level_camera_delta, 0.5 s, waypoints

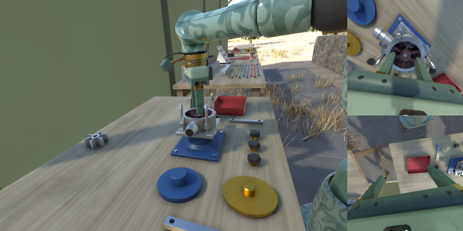R 379 -60 857, 0 100 0, -29 0 -96, 110. L 54 178 516, 0 100 0, -9 0 100, 50. Base. Camera 309, -4 36 93, 99 11 0

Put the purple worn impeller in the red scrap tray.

R500500500 L500531500500494501460 B500500500
